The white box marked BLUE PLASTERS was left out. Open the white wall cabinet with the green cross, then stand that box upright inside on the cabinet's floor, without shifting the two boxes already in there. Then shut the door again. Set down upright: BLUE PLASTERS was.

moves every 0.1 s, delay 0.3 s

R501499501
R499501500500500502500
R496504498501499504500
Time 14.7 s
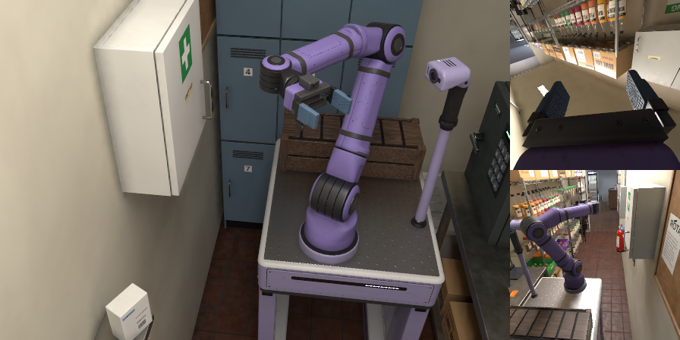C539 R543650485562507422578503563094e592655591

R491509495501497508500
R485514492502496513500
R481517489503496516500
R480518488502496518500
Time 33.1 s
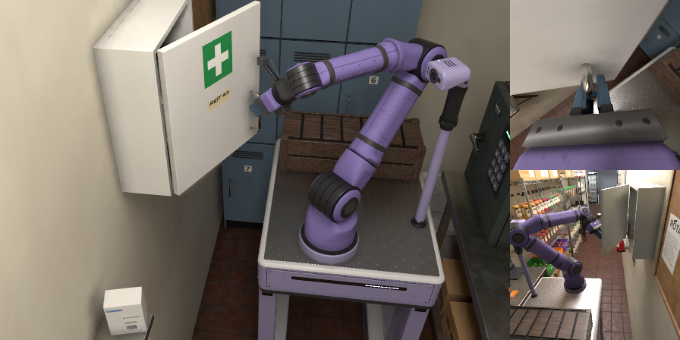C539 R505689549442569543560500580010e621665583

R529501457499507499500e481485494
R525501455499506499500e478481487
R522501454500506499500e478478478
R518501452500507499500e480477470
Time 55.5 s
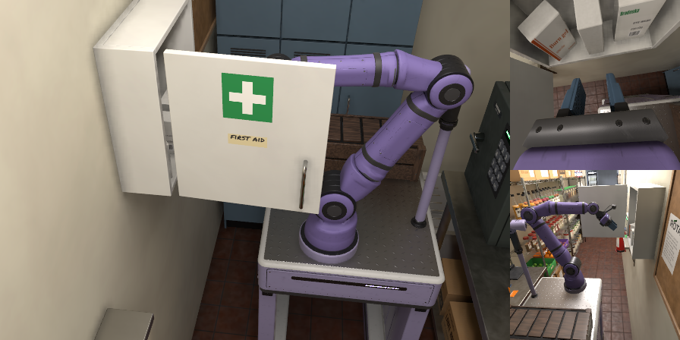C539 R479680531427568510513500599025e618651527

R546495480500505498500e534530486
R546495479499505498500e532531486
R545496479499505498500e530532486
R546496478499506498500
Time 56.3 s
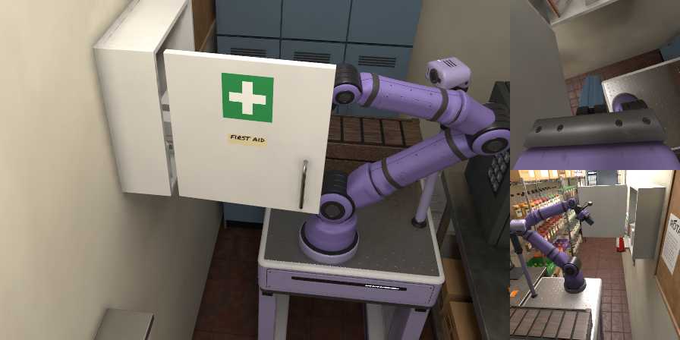C539 R518677512433571520529501596000e647677514

R538496468499507498500e511525482
R534496465499507498500e506520479
R527496459498508497500e499514473
R517496456498509497500
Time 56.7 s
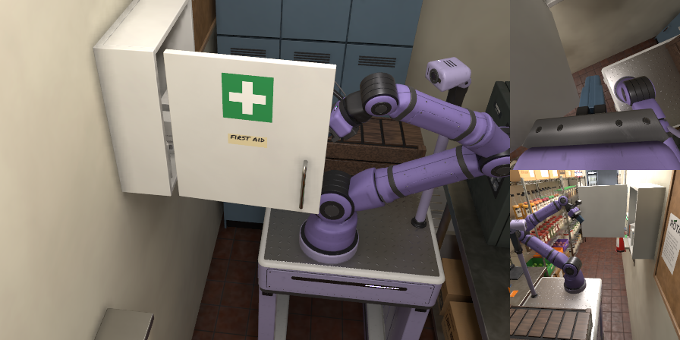C539 R537675500436573525538501593000e656690508

R503496454499510497500
R490495456499511497500e475492458
R476495462498510497500e468487457
R468496472498509497500e466484463
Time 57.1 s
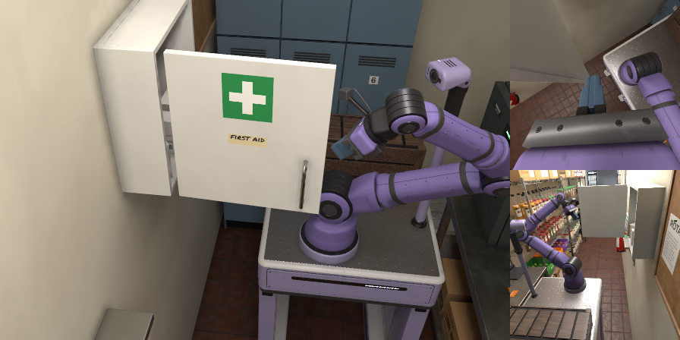C539 R548674482442575532549501587000e656697496

R471497485498506498500e473486475
R480497494499503499500
R490498499
hold
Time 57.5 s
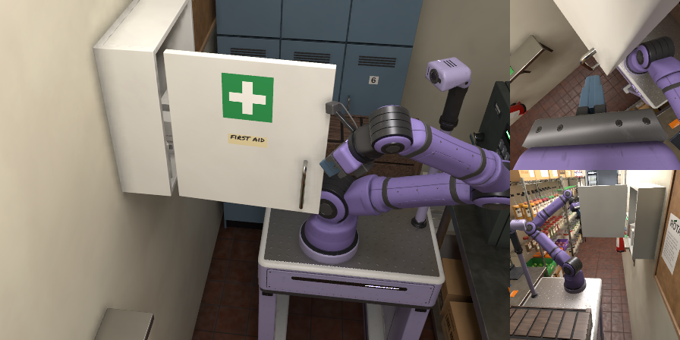C539 R538672466451578539562500578000e644693479

hold
hold
hold
R501499507
R503499514
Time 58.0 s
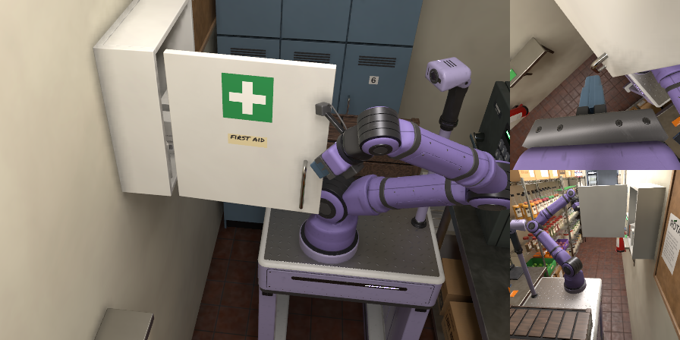C539 R534672465452579539563500577000e639690475

R504499520500499500500
R504499523500498500500
R504499525500498500500
R504499527500498500500e509500514
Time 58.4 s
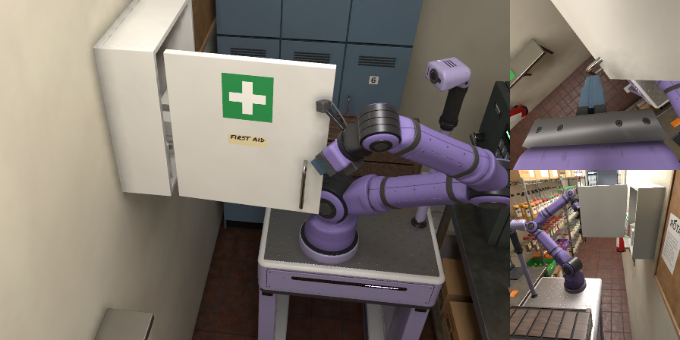C539 R535672469452579539563500578000e640690477

R503499530500497500500e509500515
R502499535500497500500e510498518
R500499542500496500500e509496522
R498499548500496500500e509495525
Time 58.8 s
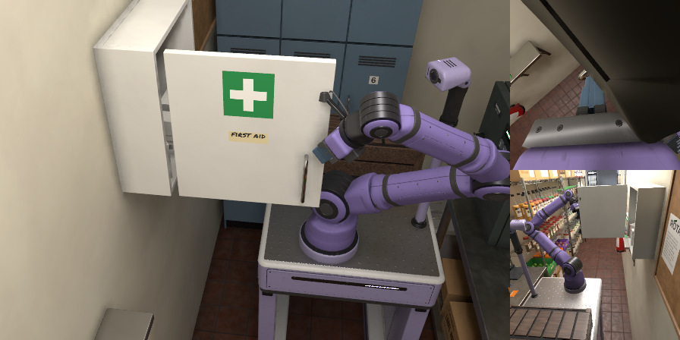C539 R537672479451579537560500580000e644690483

R495499551500495500500e507492527
R492499552500495500500e505490528
R489499551500495500500e501488526
R486498551500494500500e499485526
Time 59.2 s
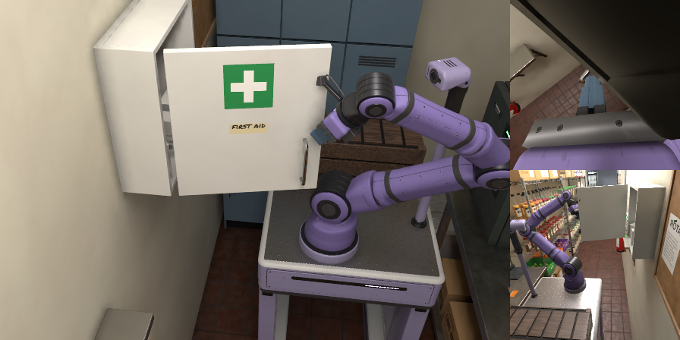C539 R536672498448579534555500584000e649688493

R482499550500494500500e495483526
R478499549500494500500e492480526
R475499547500494500500e488478525
R473498544501494500500
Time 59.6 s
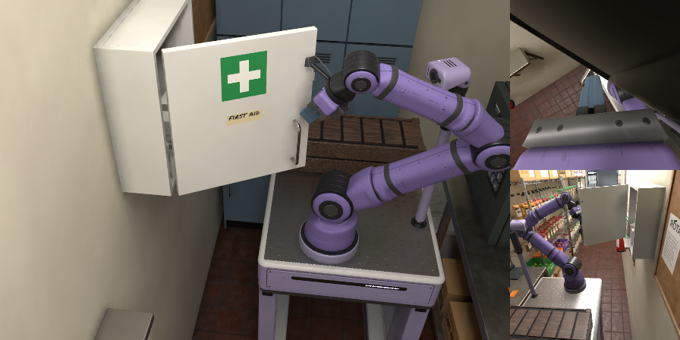C539 R531672520446579529547500588000e650683505

R470498542501493501500
R467499541500493501500
R464499539500493500500e472473514
R463499535500493500500e468472505
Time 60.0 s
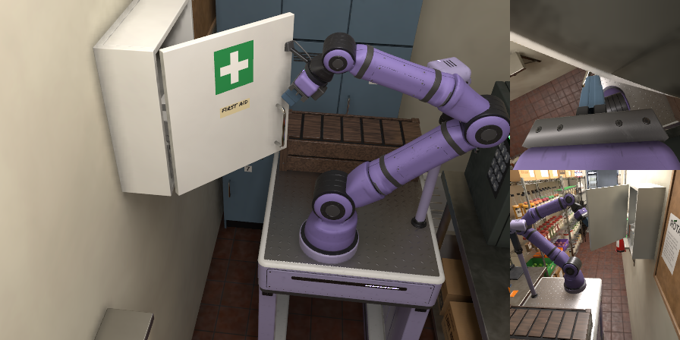C539 R519672540444579524538500592000e644673517

R459499534500492500500e463471504
R458499532500492501500e460471507
R457499527500492501500e461474512
R460499523500493500500e462477514
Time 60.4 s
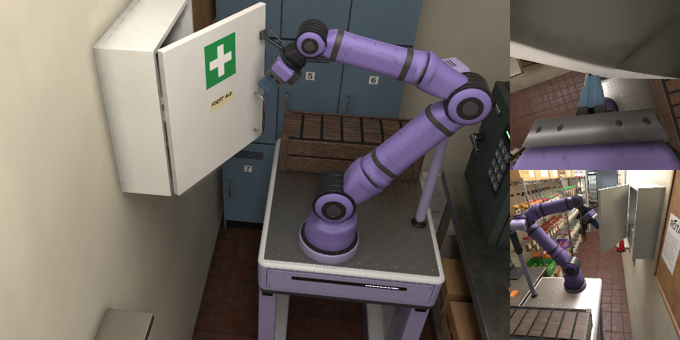C539 R503672556441579517528500596000e633661524

R462499519500493500500e464481514
R467499515500494501500
R473499511500495501500
R477499509500496500500
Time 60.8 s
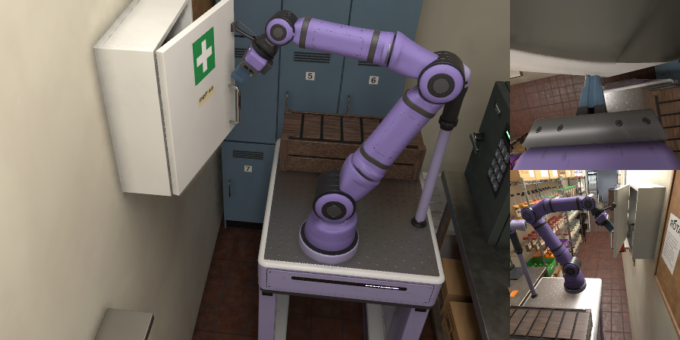C539 R485672567440579510516500599000e615650529

R480500507500496500500
R483500506500497501500
R486499505500498501500
R488499504500498500500
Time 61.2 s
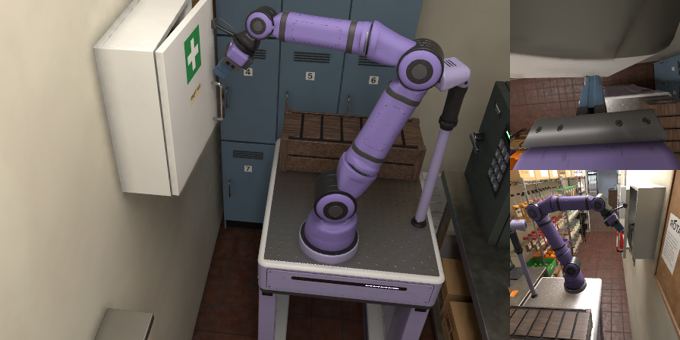C539 R473672571439579505508500600000e603644535

R490499503500498500500
R492500503500498500500
R494499503
R493499503500499501500
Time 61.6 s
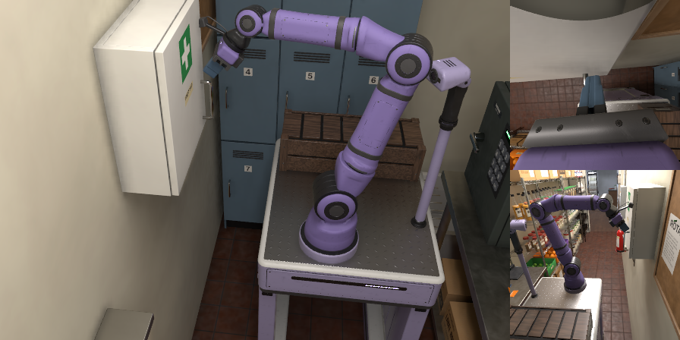C539 R466672573439579502504500600000e595641538

hold
hold
R500497502500501501510
R509493502500501501540
